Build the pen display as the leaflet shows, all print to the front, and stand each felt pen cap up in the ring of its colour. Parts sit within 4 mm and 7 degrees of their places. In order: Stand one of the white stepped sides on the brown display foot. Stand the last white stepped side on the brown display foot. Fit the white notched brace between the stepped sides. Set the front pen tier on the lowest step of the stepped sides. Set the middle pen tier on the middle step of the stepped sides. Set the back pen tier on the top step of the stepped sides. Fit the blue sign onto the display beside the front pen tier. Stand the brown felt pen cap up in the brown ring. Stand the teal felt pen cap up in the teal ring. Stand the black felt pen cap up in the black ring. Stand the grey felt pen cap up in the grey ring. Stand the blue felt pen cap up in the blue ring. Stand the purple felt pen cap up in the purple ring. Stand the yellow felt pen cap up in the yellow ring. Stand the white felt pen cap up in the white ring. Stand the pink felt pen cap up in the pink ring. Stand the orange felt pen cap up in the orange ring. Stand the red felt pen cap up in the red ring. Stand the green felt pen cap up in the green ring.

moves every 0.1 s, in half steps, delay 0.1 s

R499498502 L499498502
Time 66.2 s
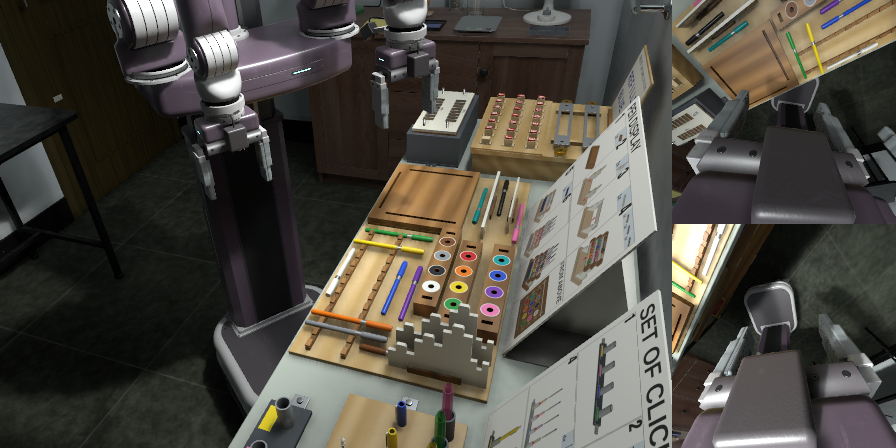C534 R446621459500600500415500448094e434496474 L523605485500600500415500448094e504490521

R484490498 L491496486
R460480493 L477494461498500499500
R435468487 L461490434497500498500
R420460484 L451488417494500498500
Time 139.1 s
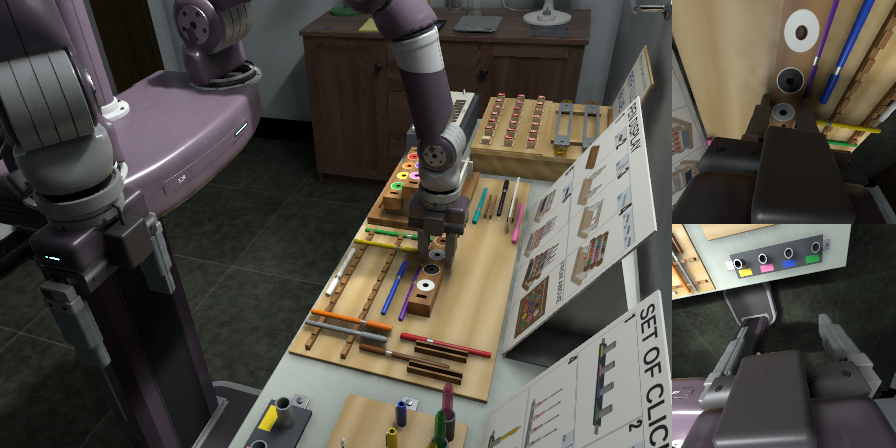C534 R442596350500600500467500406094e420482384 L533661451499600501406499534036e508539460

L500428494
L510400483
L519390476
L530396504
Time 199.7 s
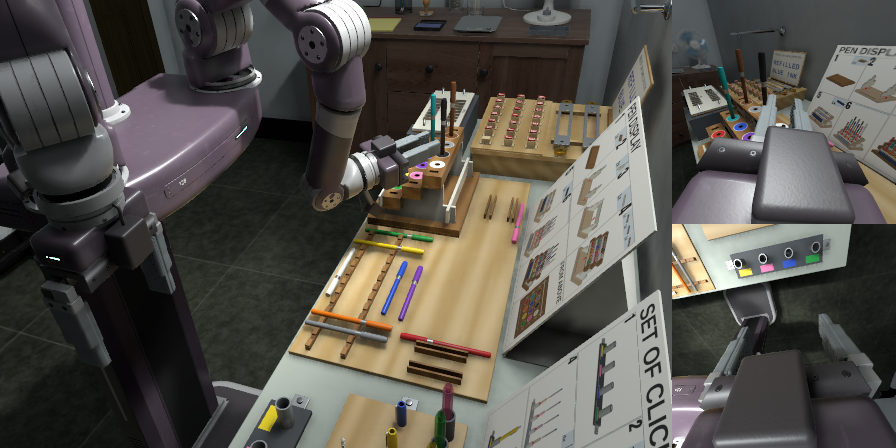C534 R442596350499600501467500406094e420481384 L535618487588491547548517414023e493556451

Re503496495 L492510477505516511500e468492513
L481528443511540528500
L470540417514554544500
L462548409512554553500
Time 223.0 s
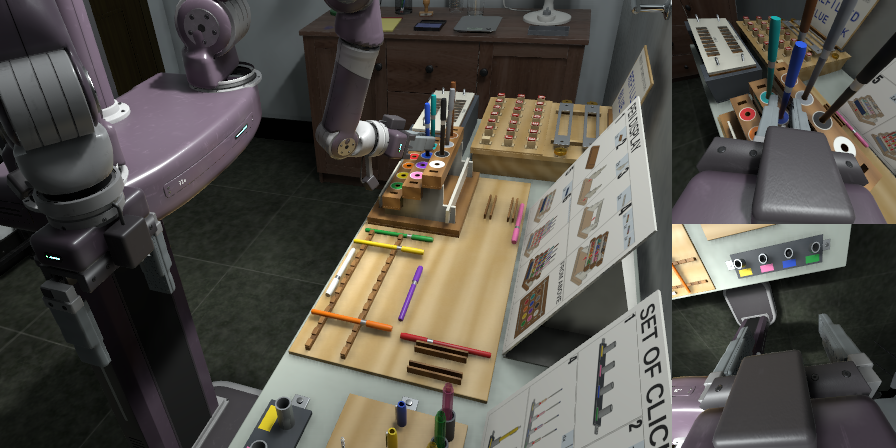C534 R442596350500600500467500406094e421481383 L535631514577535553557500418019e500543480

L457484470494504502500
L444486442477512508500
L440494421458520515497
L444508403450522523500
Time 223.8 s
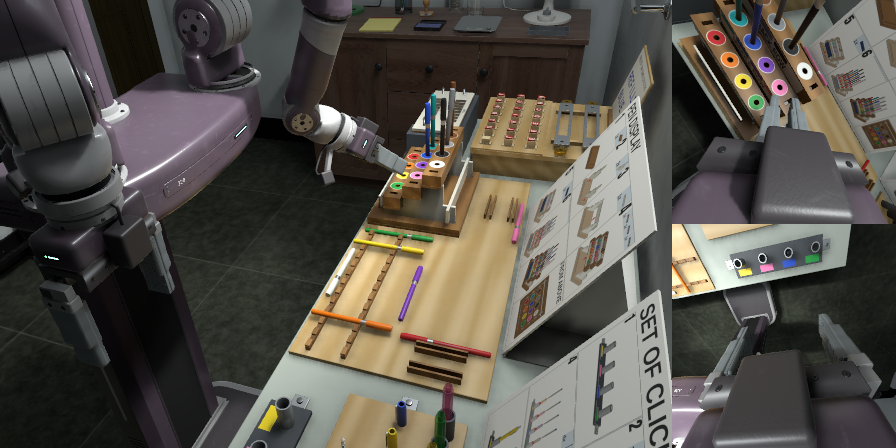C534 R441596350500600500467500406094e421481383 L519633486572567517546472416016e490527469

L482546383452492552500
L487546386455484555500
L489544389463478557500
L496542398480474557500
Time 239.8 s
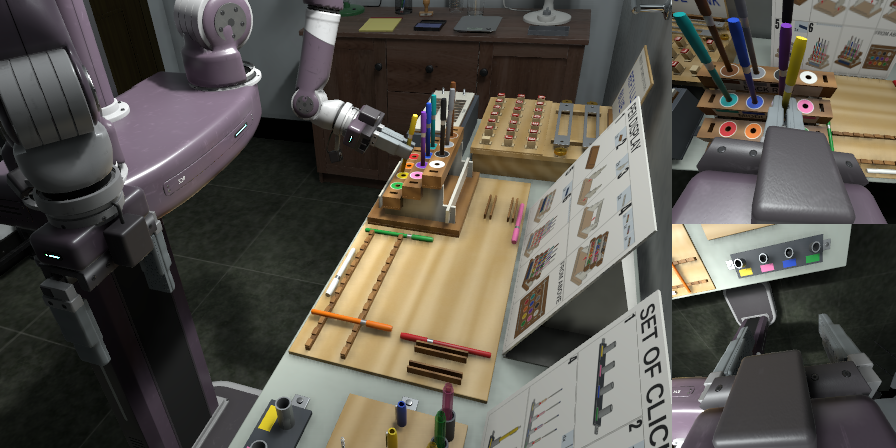C534 R442596350500600500467500406094e421481383 L526632504587539469463509407008e485542531

hold
hold
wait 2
L499498498
hold
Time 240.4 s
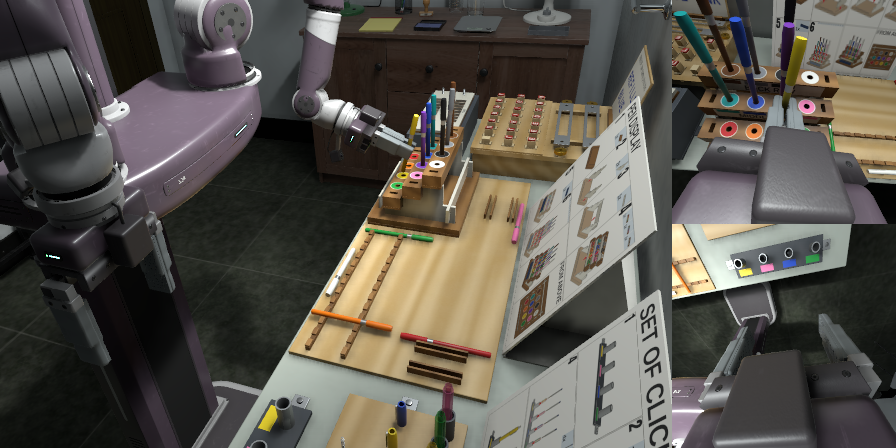C534 R442596350500600500467500406094e421481383 L526632504587539470464509407008e485542531

hold
L497506497
L497512497
L499512496
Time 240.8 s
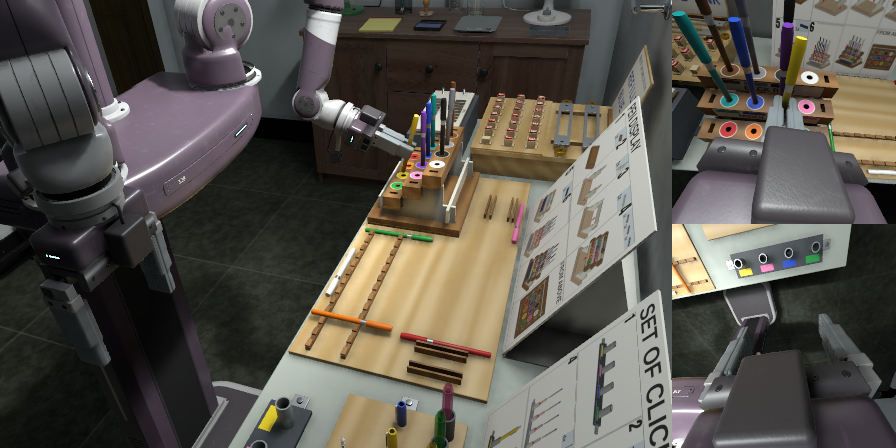C534 R442596350500600500467500406094e421481383 L526632504587539470464509407008e485542530

L499508498
L500504500497498497500
L498502501494498491500
L493502504488498485500
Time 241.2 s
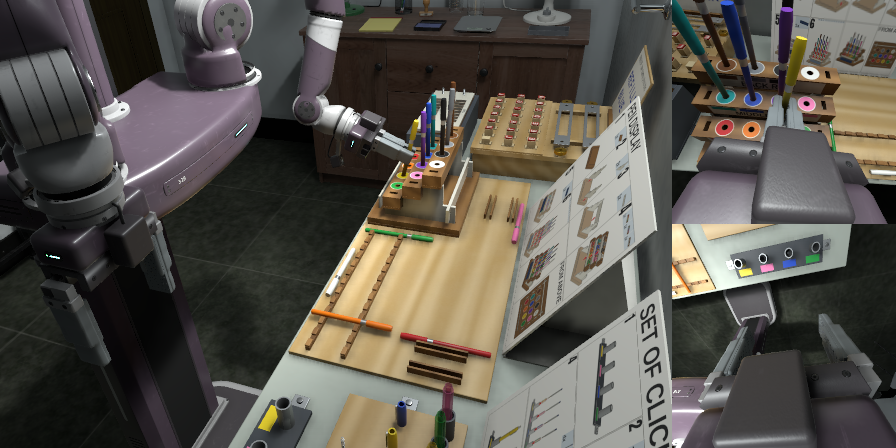C534 R442596350500600500467500406094e421481383 L526634504588538470464509407008e486545531

L490502509483498484500
L492502508486500485500
L495502503491500490500
L496502501
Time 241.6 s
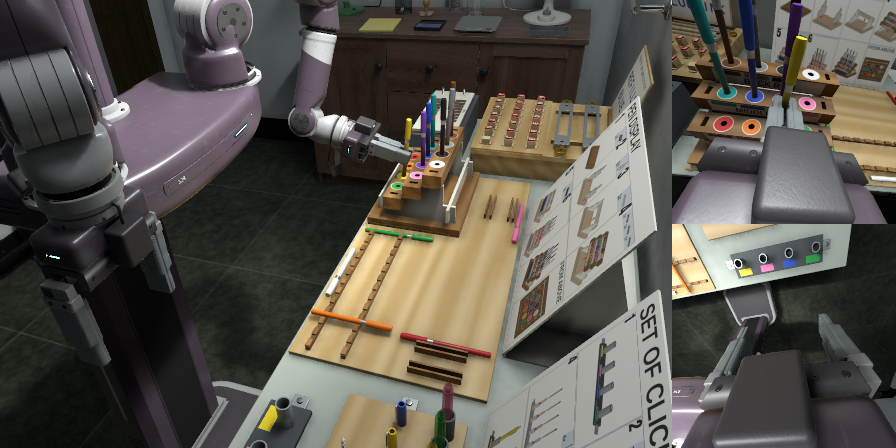C534 R442596350500600500467500406094e421481383 L525635505591527468466504406008e482554535

hold
hold
hold
hold
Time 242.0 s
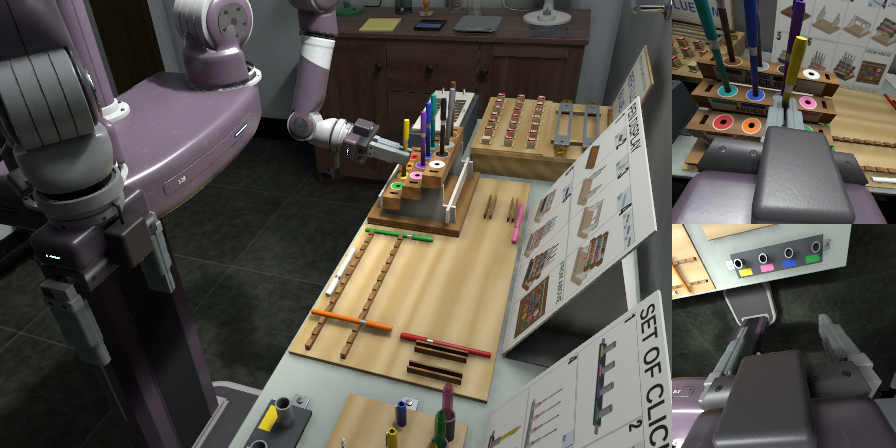C534 R442596350500600500467500406094e421481383 L525635505592523467466503406008e482555536

L499498498498500501500
hold
L499506502497500497500
L495514503494500491500
L495514503494500493500
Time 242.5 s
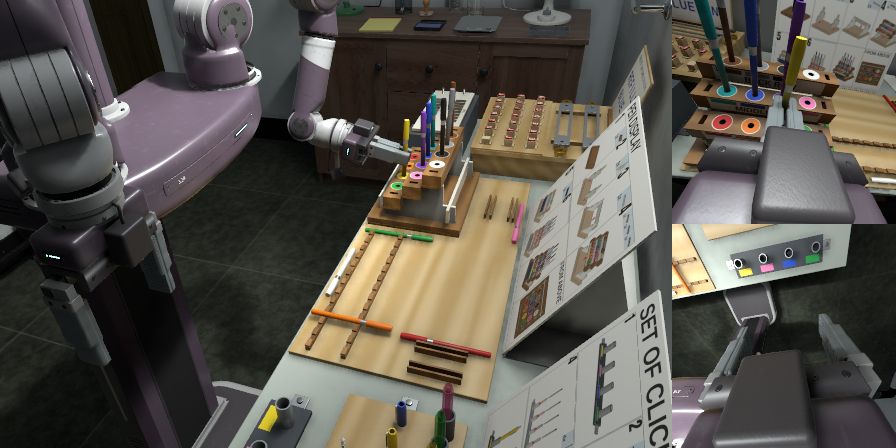C534 R442596350500600500467500406094e421481383 L525636505592522467466502406008e482556536

L497510503495500497500
L499506502
L499502498499500498511
L499500498
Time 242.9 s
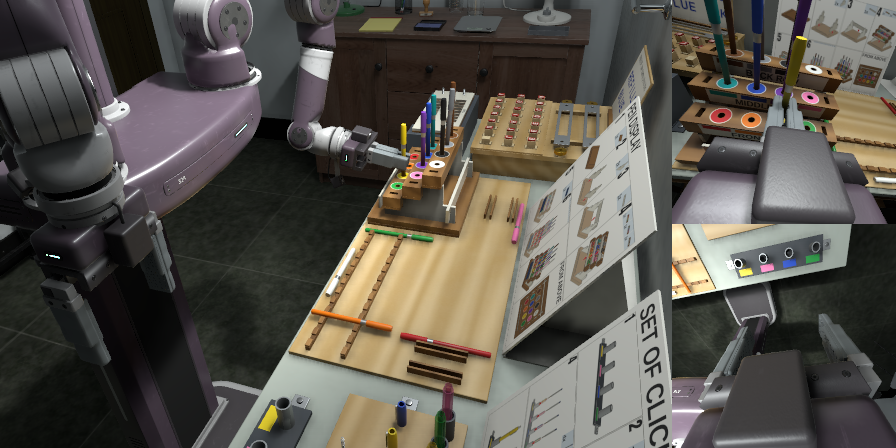C534 R442596350500600500467500406094e421481383 L524638506593517466466499406008e480562538

hold
hold
hold
hold
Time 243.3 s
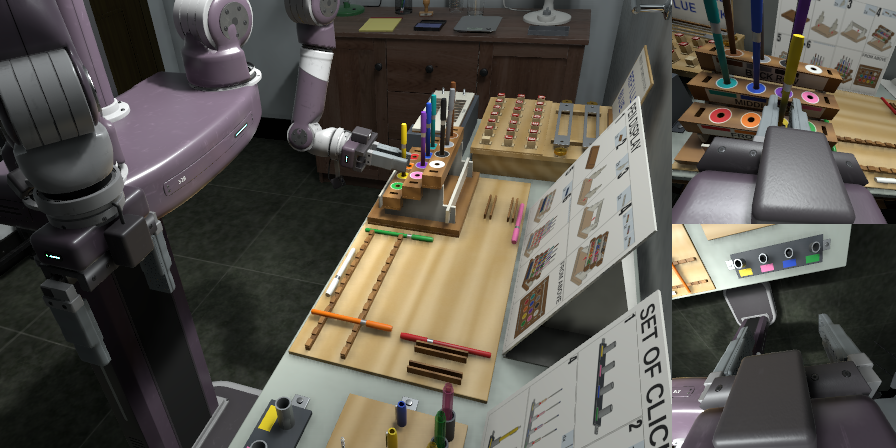C534 R442596350500600500467500406094e421481383 L524639506593517466466500406019e480562537

hold
hold
L481496507
L464494514502498506500
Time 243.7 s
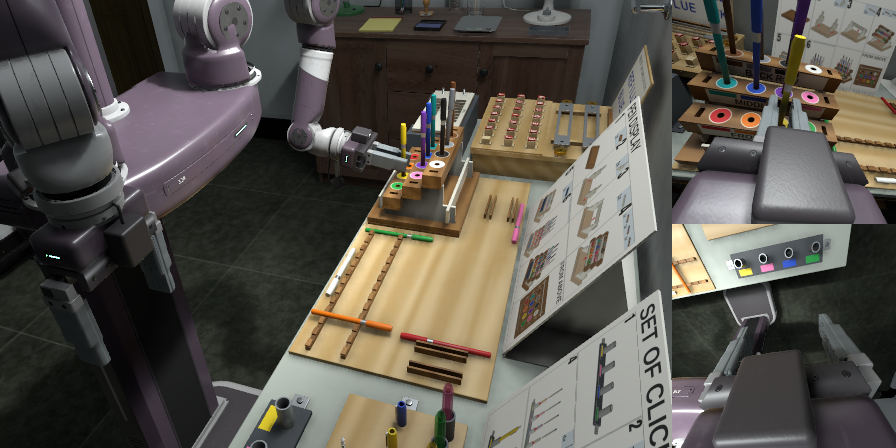C534 R442596350500600500467500406094e421481383 L524639506593517466466500406019e480562537

L456498514509490527500
L454504508517484549497
L455510493522494560500
L459514480522510560500
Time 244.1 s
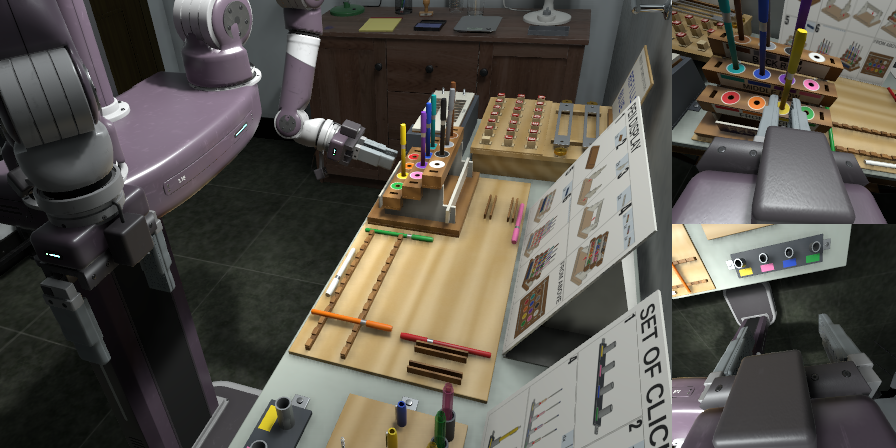C534 R442595350500600500467500406094e421481383 L517638508591530472470500404018e475552540

L467512478526522551500
L474508480529528540500
L481508482533530531500
L483506482533532524500
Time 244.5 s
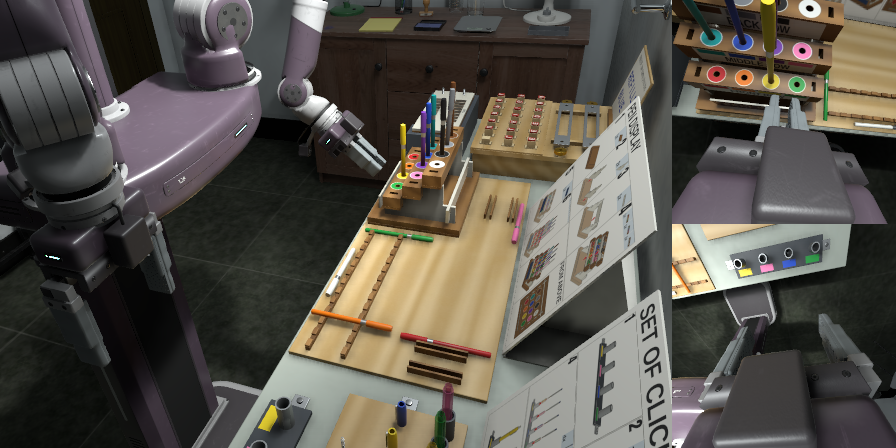C534 R442596350500600500467500406094e421481383 L509641504567569474460505409016e481534531

L483506484534534518500
L486504485533534516500
L488504485531532517500
L488504485531532515500
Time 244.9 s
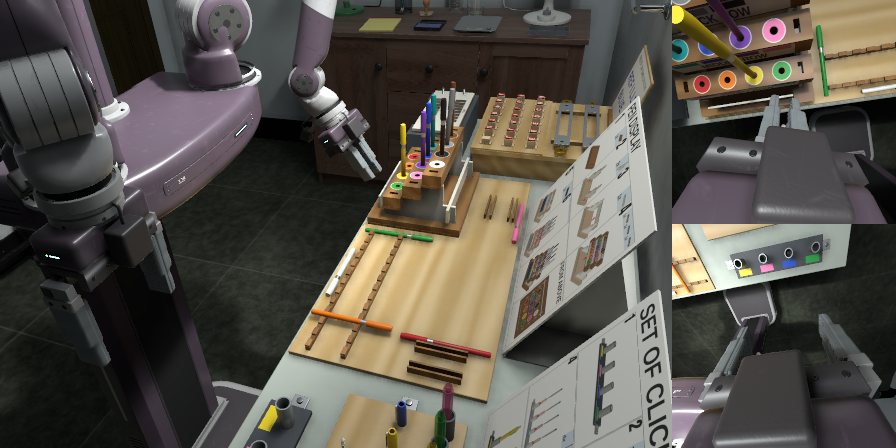C534 R442596350500600500467500406094e421481383 L506643501550584479437519424016e486526519

L488504485530534511500
L490504484528536511500
L490504486527534509500
L492502486527534507500
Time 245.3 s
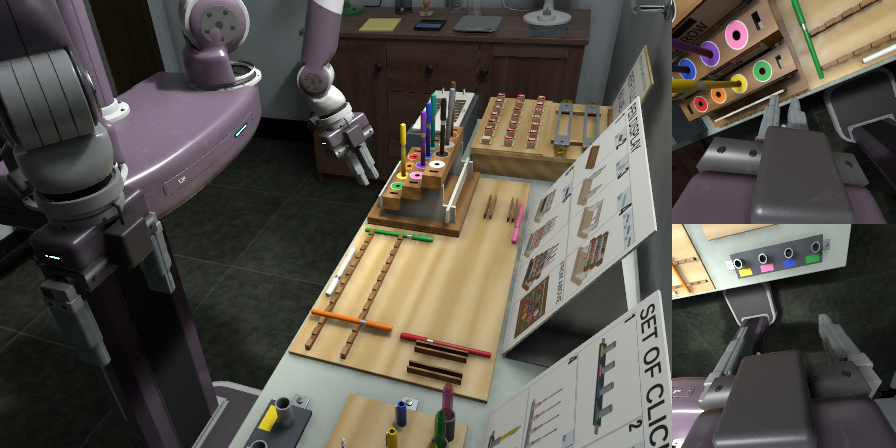C534 R442596350500600500467500406094e421481383 L504644498539591487421526444016e488522507

L492502486527534507500
L492502484527536507500
L487506474521542517500
L483508465515546527500
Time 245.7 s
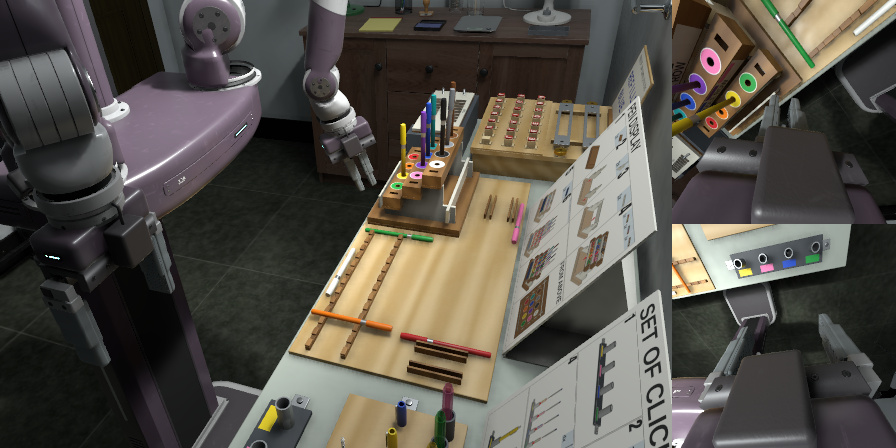C534 R442596350500600500467500406094e421481383 L502645495530595498407529476016e487520496

L481508458511548534500
L481508453509548533500
L484508455509544525500
L488508462510538514500
